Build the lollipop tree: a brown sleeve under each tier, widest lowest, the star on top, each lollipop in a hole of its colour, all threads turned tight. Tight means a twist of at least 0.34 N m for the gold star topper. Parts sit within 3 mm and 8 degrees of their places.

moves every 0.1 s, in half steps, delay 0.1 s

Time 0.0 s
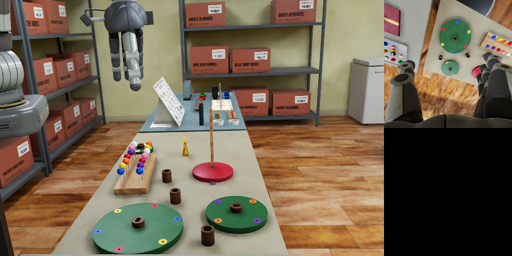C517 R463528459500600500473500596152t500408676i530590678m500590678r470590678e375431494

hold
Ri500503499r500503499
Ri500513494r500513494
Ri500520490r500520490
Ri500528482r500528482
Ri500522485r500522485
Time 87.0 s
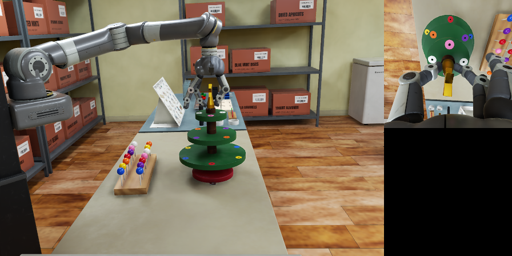C517 R517570571500600500400500510022t500476675i530594676m500522677r470595676e425506607

R500500500500530500500
hold
hold
hold
hold
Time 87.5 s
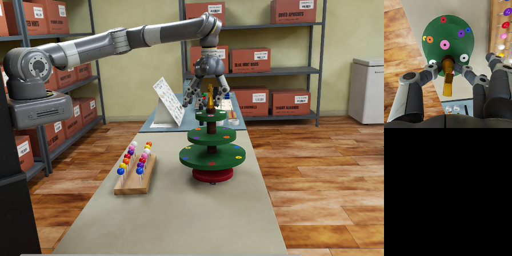C517 R517570571500600500404500529022t500476675i530594676m500522677r470595676e426510608

R500502500
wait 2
R500502500501496502500t500513495m500478491
R500502500501492502500t500499500m500499500
R500502500500484500500t500498500m500501500
R500502500500474500500t500497500m500502500
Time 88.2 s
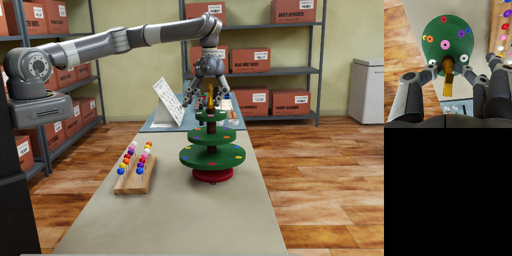C517 R517570571500600500403500526024t500475675i530594676m500522678r470595676e426510607

R500502500500462500500t500497500m500503500
R499502498500448500500
R497500500500424500500t500498500m500502500e496468495
R500498500500404500500t500499500i500507497m500502500r500507497
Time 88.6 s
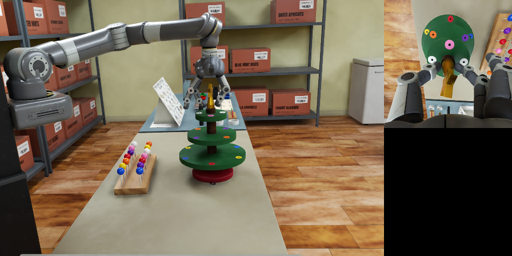C517 R517570570500600500400500497031t500472675i530594676m500526678r470595676e425505607

R500498500500396500500i500511494r500511494
R500500500500394500500i500516491r500516491
R500500500500394500500t500499501i500516490m500501500r500516490
R500498500500394500500i500514491r500515489e497456480
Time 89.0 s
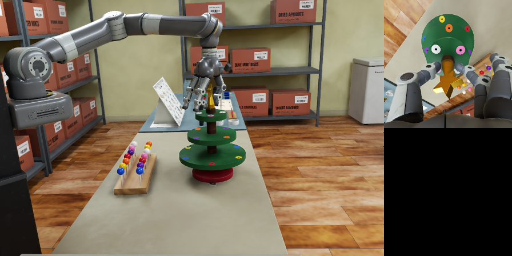C517 R517570571500600500432500427033t500471675i530604671m500528678r470604671e424494604

R500498500500394500500i500512492r500513490
R500500500500396500500t500499500i500509493r500510492
R500498500500396500500i500507495
R499498498500394500500
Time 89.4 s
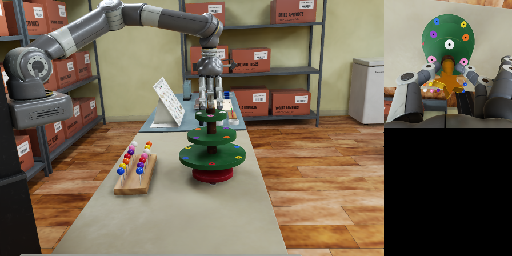C517 R517570571500600500508500400035t500470676i530621660m500528678r470621659e424483598

R500500500500394500500i500504496e500462470
R500500500500394500500i500502498r500501499
R500500500500394500500
R499498498500396500500
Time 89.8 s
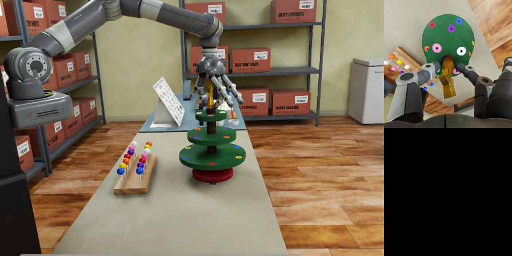C517 R517570571500600500579500439035t500469676i530624657m500528678r470624657e424474590

R499498498500396500500e503472465
R500500500500394500500
R500500500500394500500
R500498500501396502500e506478465
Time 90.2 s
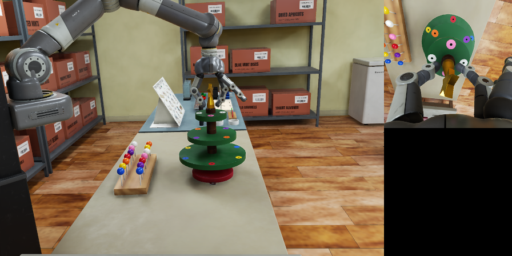C517 R517570571500600500599500517036t500469676i530625657m500528678r470625657e425467582

R500500500501396502500
R500500500500394500500
R499500498500394500500
R499498498500394500500
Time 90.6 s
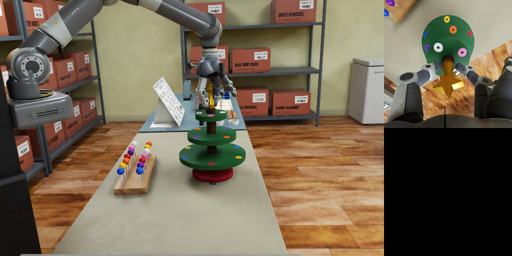C517 R517570571500600500555500584036t500469676i530625657m500528678r470625657e426462573

R500500500500396500500e505490471
R501500502500396500500
R500502500500394500500
R499500498500398500500
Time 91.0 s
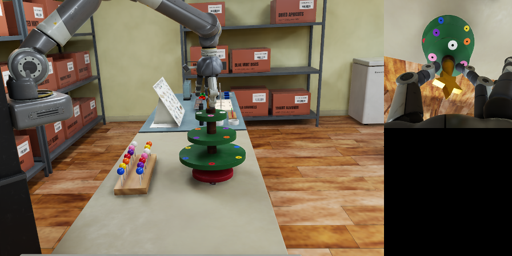C517 R517570571500600500476500597036t500469676i530625657m500528678r470625657e427459566

R499498498500418500500
R500500500500442500500
R501500502501470502500
hold
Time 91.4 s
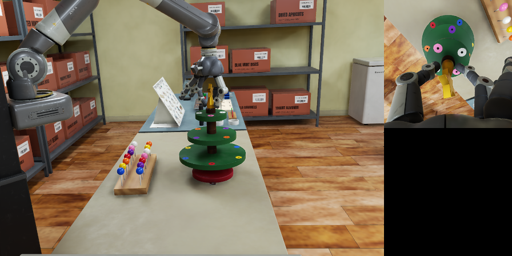C517 R517570570500600500422501563036t500469676i530625657m500528678r470625657e429457559

R500500500500500500500
hold
hold
R499500498500504500500t500505500m500495500
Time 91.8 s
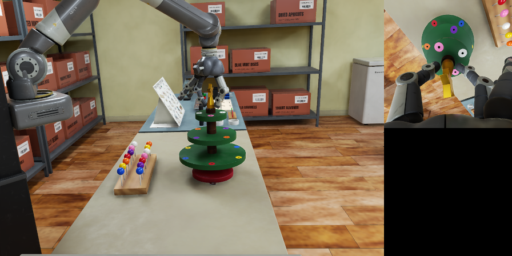C517 R517570571500600500420500560036t500469676i530625657m500528678r470625657e429458559

R500500500500508500500
R500500500500510500500m500495500
R500500500500510500500t500505500m500495500
R500500500500514500500t500501500m500499500e497504512
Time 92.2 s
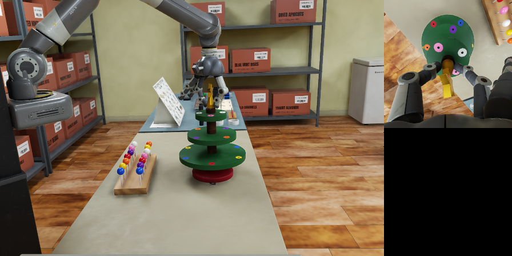C517 R517570570500600500423500564028t500473676i530625657m500524678r470625657e429458559

R500500500500518500500t500510497i500497503m500484494r500496503
R498500501500532500500t500520492i500493506m500468485r500493506
R499500498500550500500t500528487i500493506m500459478r500492506
R500500500500576500500i500492506m500461479r500492506
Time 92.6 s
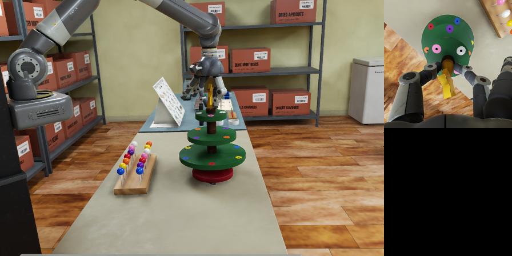C517 R517570571500600500434500576024t500475676i530622659m500522678r470621659e428458561

R500498500500596500500t500527488i500492506m500460479r500492506
R498498501500604500500i500492506r500492505
R498498501500606500500i500492505r500492505e492510539
R500498500500606500500i500492505r500492505
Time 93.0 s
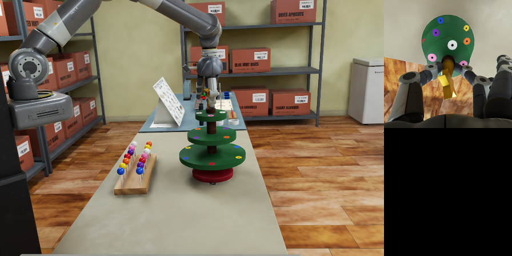C517 R517570571500600500497500600022t500476675i530613667m500521677r470612666e427460567

R500498500500606500500i500492505r500493504
R499498498500606500500i500492505r500493504
R500498500500606500500i500493504r500493504e492520542
R500498500499606498500
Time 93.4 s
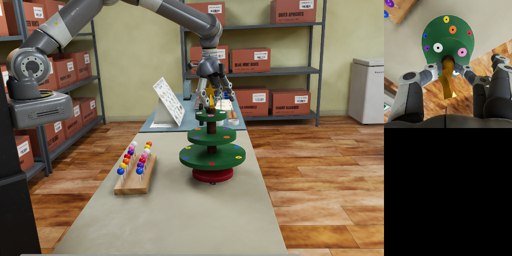C517 R517571571500600500572500570022t500476675i530603672m500522677r470603671e426463575

R499498498497606500500r500494503
R499498498500606500500
R499498498500606500500i500498501r500496502
R499498498500606500500e496534541
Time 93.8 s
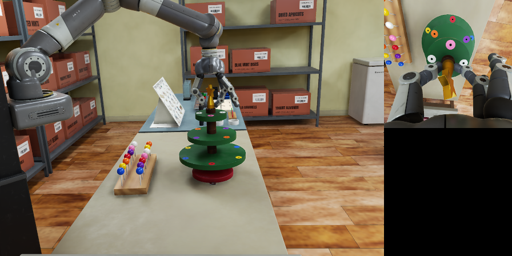C517 R517571571500600500600500494022t500476675i530599675m500522677r470597675e425468584

R499498498500606500500
R499498498499606498500
R499498498500606500500
R499498498500606500500e500546536
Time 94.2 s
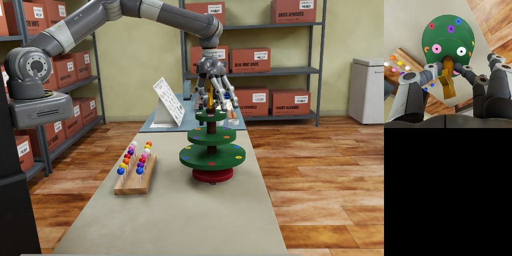C517 R517571571500600500563500423022t500476675i530598675m500522677r470594676e424476593

R499498498498606501500
R499496498500606500500
R499498498500606500500
R497498500500606500500e501552527
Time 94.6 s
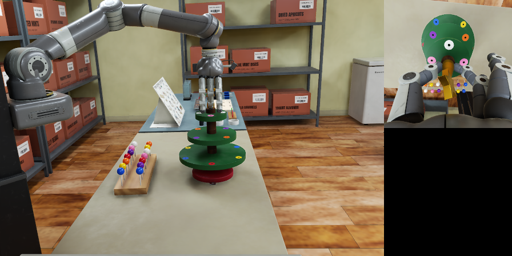C517 R517571571500600500486500401022t500476675i530598675m500522677r470594676e424486600

R497498500500606500500
R497496500500606500500
R497496500498606501500
R499498498498606501500e508560514
